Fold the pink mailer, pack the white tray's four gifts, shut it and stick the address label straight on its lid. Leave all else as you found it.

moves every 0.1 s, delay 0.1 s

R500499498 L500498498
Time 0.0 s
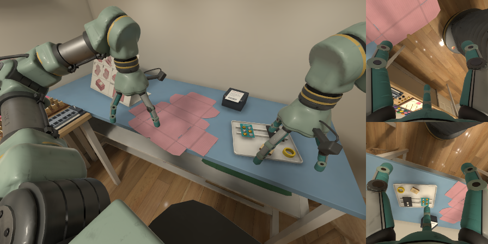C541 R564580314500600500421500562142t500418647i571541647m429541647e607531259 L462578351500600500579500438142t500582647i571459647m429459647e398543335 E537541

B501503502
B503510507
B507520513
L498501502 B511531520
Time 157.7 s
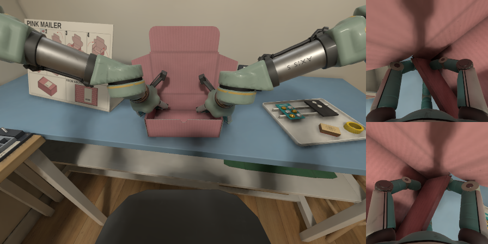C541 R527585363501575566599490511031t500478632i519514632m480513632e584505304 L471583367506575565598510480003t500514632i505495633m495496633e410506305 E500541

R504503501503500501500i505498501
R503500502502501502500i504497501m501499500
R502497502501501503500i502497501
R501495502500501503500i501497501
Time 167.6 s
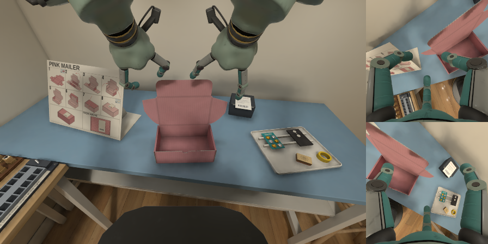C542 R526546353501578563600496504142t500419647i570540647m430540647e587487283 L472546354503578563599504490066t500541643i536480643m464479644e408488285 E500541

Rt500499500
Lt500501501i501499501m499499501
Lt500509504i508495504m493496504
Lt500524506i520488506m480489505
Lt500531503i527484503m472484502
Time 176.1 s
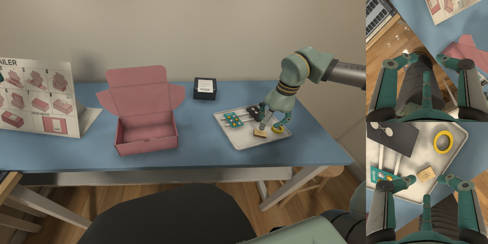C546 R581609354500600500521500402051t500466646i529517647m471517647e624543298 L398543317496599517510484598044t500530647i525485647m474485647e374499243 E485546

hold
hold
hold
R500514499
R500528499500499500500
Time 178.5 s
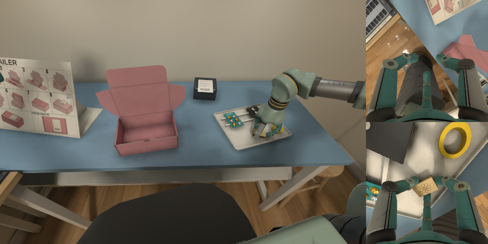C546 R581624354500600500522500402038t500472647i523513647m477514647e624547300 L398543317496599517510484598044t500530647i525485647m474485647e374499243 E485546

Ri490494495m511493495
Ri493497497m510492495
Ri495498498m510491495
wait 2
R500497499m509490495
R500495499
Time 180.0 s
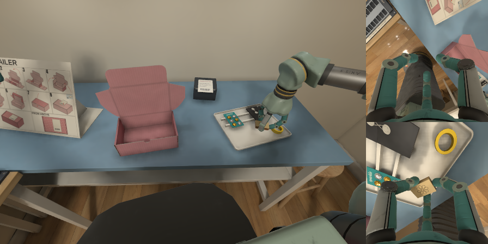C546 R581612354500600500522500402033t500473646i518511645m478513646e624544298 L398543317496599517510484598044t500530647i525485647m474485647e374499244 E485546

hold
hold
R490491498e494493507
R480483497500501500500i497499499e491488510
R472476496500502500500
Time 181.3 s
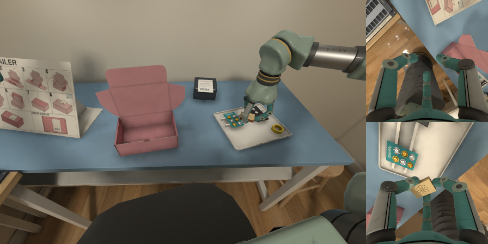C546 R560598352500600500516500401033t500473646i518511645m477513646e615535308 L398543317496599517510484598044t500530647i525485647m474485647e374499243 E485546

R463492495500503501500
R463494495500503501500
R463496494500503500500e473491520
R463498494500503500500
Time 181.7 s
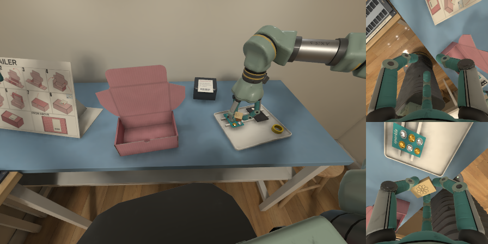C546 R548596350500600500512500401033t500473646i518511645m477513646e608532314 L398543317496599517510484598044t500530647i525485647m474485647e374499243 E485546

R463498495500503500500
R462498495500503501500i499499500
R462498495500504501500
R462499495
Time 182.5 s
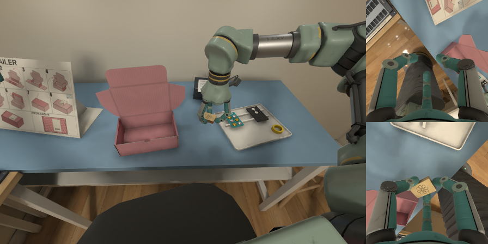C546 R522596348500600500505500400034t500473646i519511646m477513646e589529326 L398543317496599517510484598044t500530647i525485647m474485647e374499243 E485546

R463500495500503500500
R462499496
R462500497
R463501498500501501500
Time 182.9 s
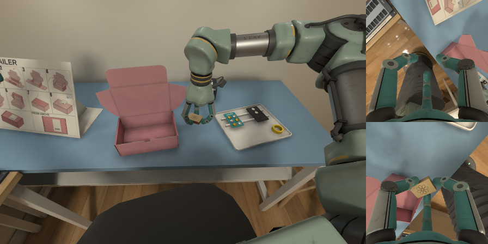C546 R510596347500600500501500400034t500473646i519511645m478513646e578529331 L398543317496599517510484598044t500530647i525485647m474485647e374499243 E485546

R462502500
R453505504
R444509507 L501499499
R443511510
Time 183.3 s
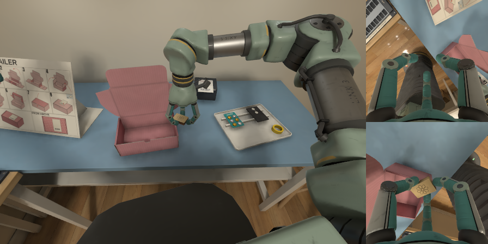C546 R496597347500600500501500400034t500473646i519511645m478513646e565530335 L398543317496599517510484598044t500530647i525485647m474485647e374499243 E485546

R451510510
R469507507t500508497m508491496
Rt500509497i498499500m509490495
Rt500507497i499500500m507491496
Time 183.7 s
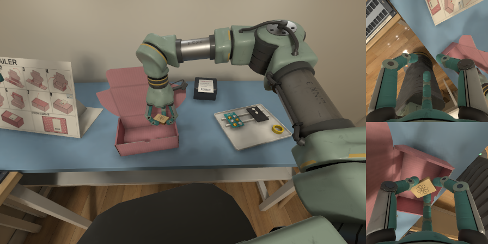C546 R479600351500600499501499400034t500473646i519511645m478513646e548533337 L398543317496599517510484598044t500530647i525485647m474485647e375499243 E485546

Rt500507498m506492497
hold
Rm507491497
hold
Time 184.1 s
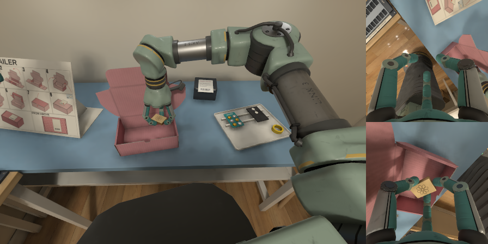C546 R478601351500600500501500400034t500473646i519511646m478513646e547533337 L398543317496599517510484598044t500530647i525485647m474485647e374499243 E485546

hold
R502499500
R503499500
hold
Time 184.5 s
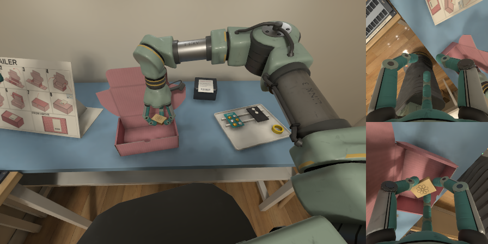C546 R478601351500600500501500400034t500473646i519511646m478513647e547533337 L398543317496599517510484598044t500530647i525485647m474485647e374499243 E485546

hold
hold
R502514501
R502528503
R503542503
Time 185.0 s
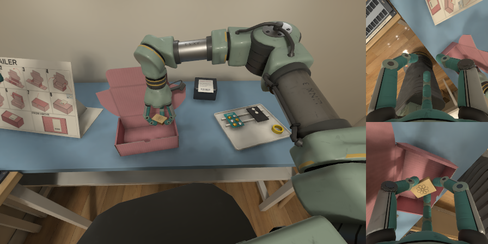C546 R479602351500600500501500400034t500473646i519511646m478513647e547534337 L398543317496599517510484598044t500530647i525485647m474485647e374499243 E485546

R502544502
R501541500
R501535499501500500500
R501527499
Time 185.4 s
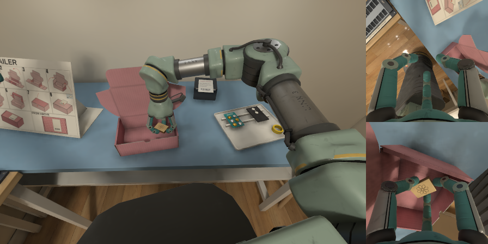C546 R479616352500600499501499400034t500473646i519511646m478513647e547543339 L398543317496599517510484598044t500530647i525485647m474485647e374499243 E485546

R501520499
R501511499
hold
hold
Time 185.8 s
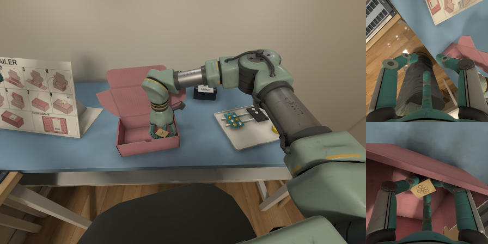C546 R479624352500600500501500400034t500473646i519511646m478513647e546548339 L398543317496599517510484598044t500530647i525485647m474485647e374499243 E485546

hold
Rt500505498m505493497
Rt500502499m502498499
Rt500499500i501500500m499500500
Rt500498500i502501500m498501500
Rt500497500i504502500m497501500
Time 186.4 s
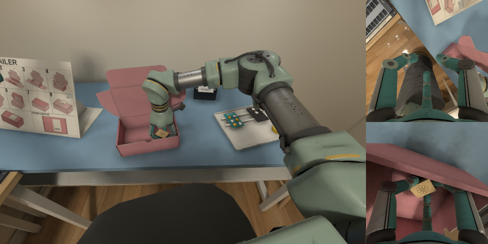C546 R479625352500600500500500400035t500472646i519511646m477514647e546548339 L398543317496599517510484598044t500530647i525485647m474485647e374499243 E485546

Rt500496500i504503500m496502500
Rt500494500i509505501m494503500
Rt500496500
Ri506503501
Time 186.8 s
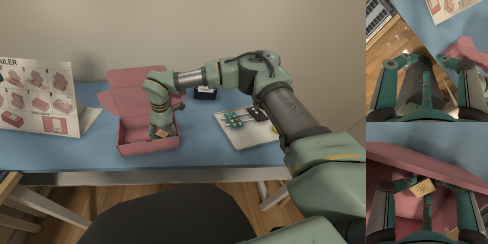C546 R479625352500600500500500400046t500467646i524514646m473516647e546548339 L398543317496599517510484598044t500530647i525485647m474485647e374499243 E485546

hold
Ri502501500
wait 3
R501498499
R501491499
R501483499
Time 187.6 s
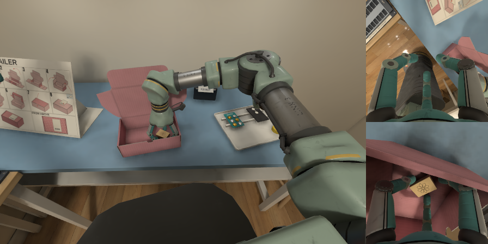C546 R479625352500600500500500400054t500465646i530517646m470518647e546548339 L398543317496599517510484598044t500530647i525485647m474485647e374499243 E485546

R501472499
R502465497
R502458496
R502455494
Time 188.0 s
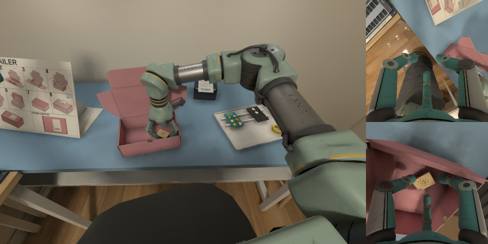C546 R479617352500600500500500400054t500465646i530518646m470518647e547544339 L398543317496599517510484598044t500530647i525485647m474485647e374499243 E485546

R502453493
R502455493
R502468495
R502483497
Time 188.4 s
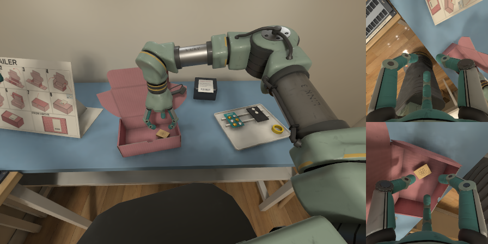C546 R479603350500600500500500400054t500465646i530518646m470518647e548534337 L398543317496599517510484598044t500530647i525485647m474485647e374499243 E485546

hold
hold
hold
R501498499
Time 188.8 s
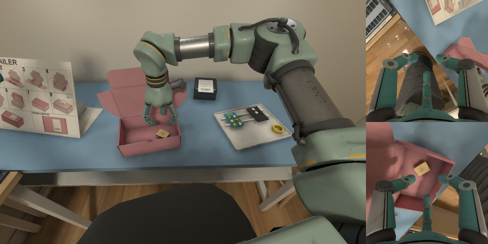C546 R479599350500600500501500400054t500465646i530518646m470518647e548531337 L398543317496599517510484598044t500530647i525485647m474485647e374499243 E485546

hold
hold
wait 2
R514497497t500492500i508504500m492504500
R527495495t500483500i515508500m485508500
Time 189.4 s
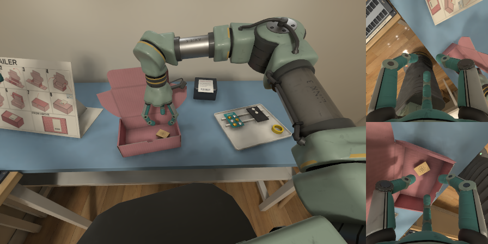C546 R479598350500600500500500400054t500465646i530518646m470518647e548531337 L398543317496599517510484598044t500530647i525485647m474485647e374499243 E485546

R538493494t500480500i518510500m482510500
R541493494t500486500i513508500
R541495495
R540496497
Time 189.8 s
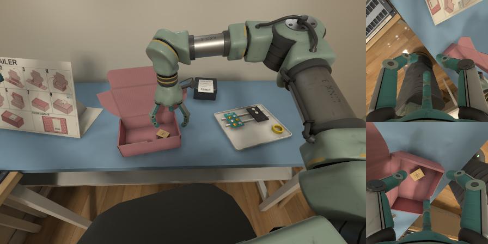C546 R489597348500600500500500400093t500445647i547527647m453527647e558530336 L398543317496599517510484598044t500530647i525485647m474485647e374499243 E485546

R540496498
R540496500
R540497503500503500500
R540498506500506500500
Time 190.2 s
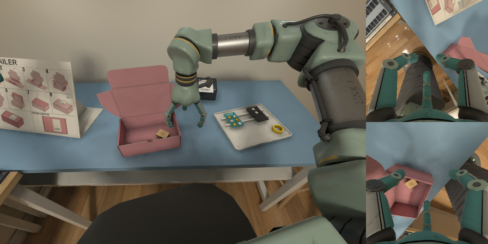C546 R502596348500600500500500400098t500443647i550529647m451528647e571529333 L398543317496599517510484598044t500530647i525485647m474485647e374499243 E485546

R539498509500509500500e531499489
R539498510500510499500
R538498512500513499500
R537499514500515500500
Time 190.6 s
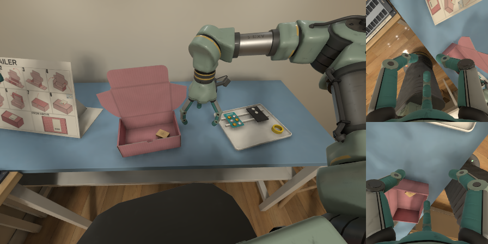C546 R515595350500600500492500400098t500443647i550529647m450528647e583529329 L398543317496599517510484598044t500530647i525485647m474485647e374499243 E485546

R537499516500518500500
R537499516500519500500
R537499516500519500500
R536499516500519500500
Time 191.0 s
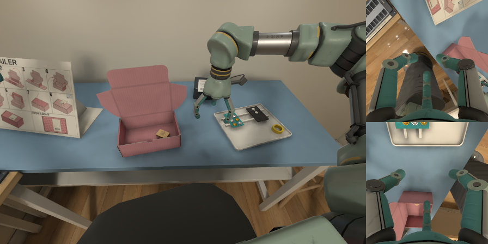C546 R528595355500600500473500404098t500443647i550529647m450528647e591530325 L398543317496599517510484598044t500530647i525485647m474485647e374499243 E485546

R536499516500519500500
R536499516500519499500
R536499516500519499500
R536499517500519499500
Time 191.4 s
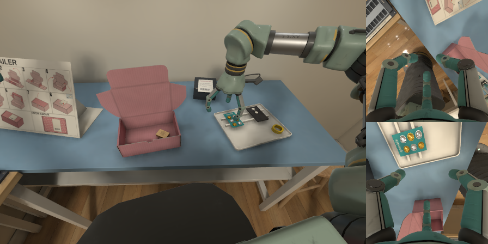C546 R540595361500600500453500412098t500443647i550529647m450528647e599532322 L398543317496599517510484598044t500530647i525485647m474485647e374499243 E485546

R536499517500519500500
R536499516500519500500
R536501516500519500500
R536503516501518500500
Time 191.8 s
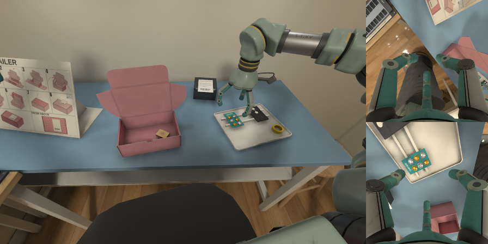C546 R552596367500600499434499425098t500443647i550529647m450528647e603534318 L398543317496599517510484598044t500530647i525485647m474485647e374499243 E485546

R535505516500518499500
R535506516500518499500
R534509515500518500500
R533511515500518500500
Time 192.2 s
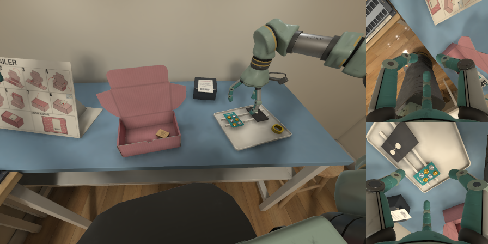C546 R564597372500600499420500440098t500443647i550529647m450528647e607536316 L398543317496599517510484598044t500530647i525485647m474485647e374499243 E485546

R532514514500517500500
R532514514500517499500
R533517515500517499500
R533519515500517500500
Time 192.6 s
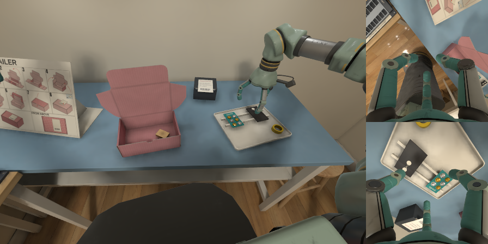C546 R575602377500600499409499458098t500443647i550529647m450528647e608539316 L398543317496599517510484598044t500530647i525485647m474485647e374499243 E485546

R524514511500513500500
R513507505
hold
hold
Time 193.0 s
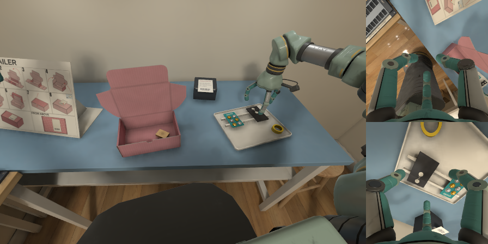C546 R584607382499600498404499473098t500443647i550529647m450528647e608542316 L398543317496599517510484598044t500530647i525485647m474485647e374499243 E485546

hold
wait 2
R498499499
hold
hold
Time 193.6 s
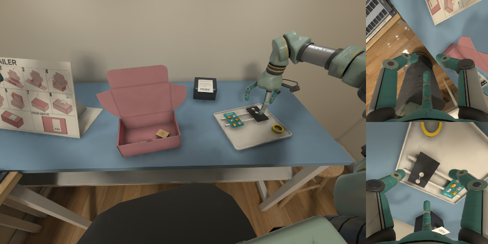C546 R584607382500600499404499473098t500443647i550529647m450528647e608542316 L398543317496599517510484598044t500530647i525485647m474485647e374499243 E485546

hold
hold
R499514499501499500500
R499528499e498511503
R499536499501499500500
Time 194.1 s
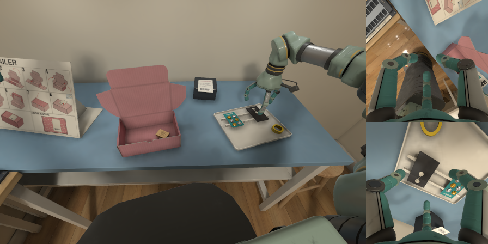C546 R583608382500600499404499473098t500443647i550529647m450528647e608543316 L398543317496599517510484598044t500530647i525485647m474485647e374499243 E485546

R499533499
R499526499
R500519498
R500510499
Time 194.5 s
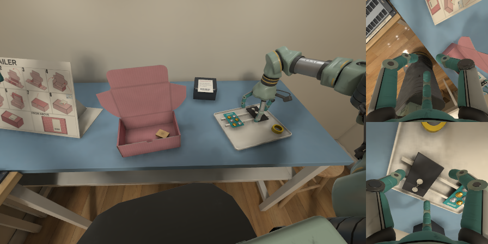C546 R583620382500600499404500472098t500443647i550529647m450528647e608548317 L398543317496599517510484598044t500530647i525485647m474485647e374499243 E485546

R500504498
hold
hold
hold
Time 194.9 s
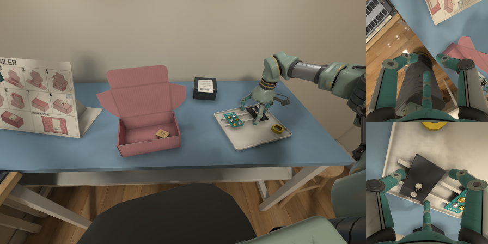C546 R583623382500600500404500472098t500443647i550529647m450528647e608549317 L398543317496599517510484598044t500530647i525485647m474485647e374499243 E485546

Rt500506500i496498500m504498500
hold
Ri496498500m504498500
Ri496497500m504498500
Rt500502500i496497500m504498500
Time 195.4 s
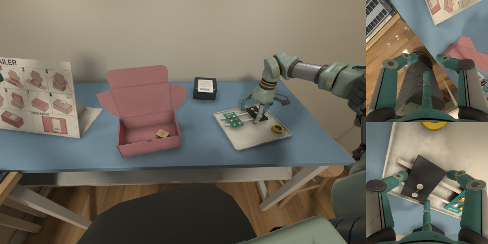C546 R583623382500600500404500472089t500448647i546527647m454526647e608549317 L398543317496599517510484598044t500530647i525485647m474485647e374499243 E485546

Rt500504500i496497500m504498500
Rt500505500i496498500m504498500
Rt500499500i496498500m504497500
Rt500499500i501500500m504497500
Rt500501500i500499500m500499500
Rt500507499i495497499m503498499
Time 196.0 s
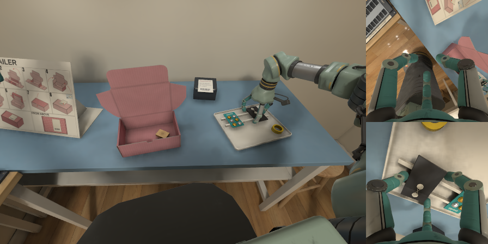C546 R583623382500600500404500472080t500449647i541524647m460523647e608549317 L398543317496599517510484598044t500530647i525485647m474485647e374499243 E485546

Rt500511499i490494499m507495499
Rt500511499i489493498m510493498
Ri493493499
Rt500513498i495493499m509491498
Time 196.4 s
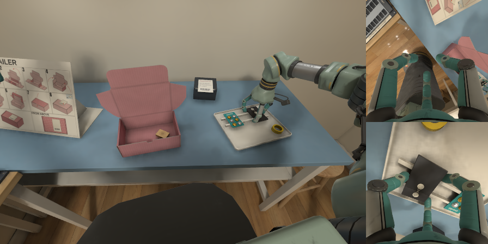C546 R583623382500600500404500472072t500452647i534522646m464524646e608549317 L398543317496599517510484598044t500530647i525485647m474485647e374499243 E485546

Rt500512498i498494499m507490498
Ri498494499m506489498
hold
Rt500512499i499493500m505488499
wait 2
Ri499494499m504489498
hold
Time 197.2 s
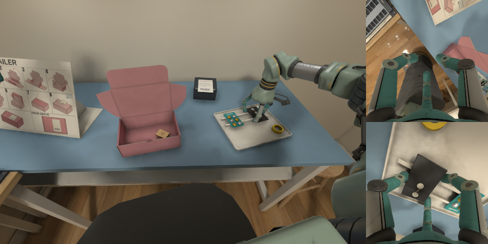C546 R583623382500600500404500472071t500451647i533520646m464522647e608549317 L398543317496599517510484598044t500530647i525485647m474485647e374499243 E485546

hold
R500497499i500494499
R500495499
R500490499
R500484499i501493499
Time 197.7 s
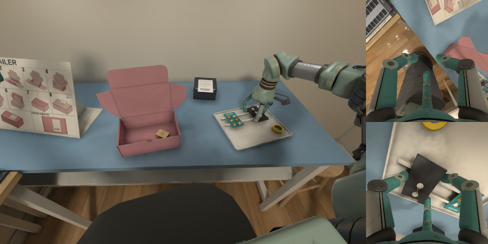C546 R583622382500600500404500472071t500451647i534520646m464522646e608549317 L398543317496599517510484598044t500530647i525485647m474485647e374499243 E485546

R499475499
R499466499
R499466499
R500476499
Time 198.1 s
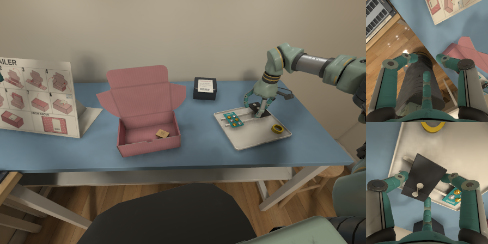C546 R583614382500600500404500472071t500450647i534520646m465522646e608546316 L398543317496599517510484598044t500530647i525485647m474485647e374499243 E485546

hold
hold
R500499499
hold
hold
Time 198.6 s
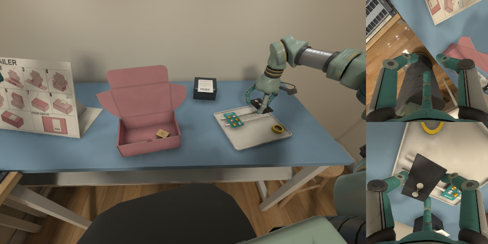C546 R583610382500600500404500472071t500450647i534520646m465522646e608543316 L398543317496599517510484598044t500530647i525485647m474485647e374499243 E485546

hold
R490491494500495500500
R481484490500490500500
R473477486500486500500
R471475485500486500500
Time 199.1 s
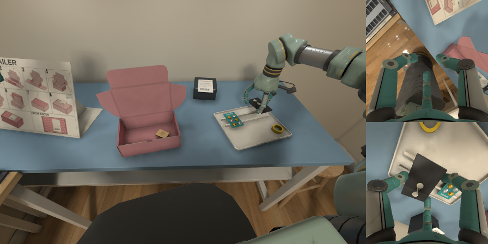C546 R580608380500600500406500466071t500450647i534520646m465522646e608542316 L398543317496599517510484598044t500530647i525485647m474485647e374499243 E485546

R470477484500485500500
R469480484500485500500
R468482483500484500500
R468483483500484500500
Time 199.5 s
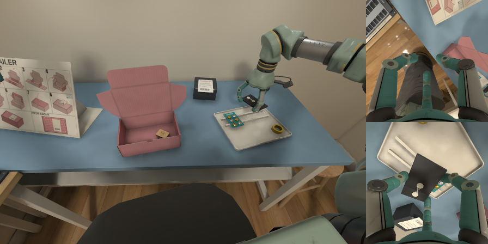C546 R570601376500600500413500450071t500450647i534520646m465522646e608538316 L398543317496599517510484598044t500530647i525485647m474485647e374499243 E485546

R467486482500483500500
R467489482500483500500
R466492482500482500500
R465493482500483500500
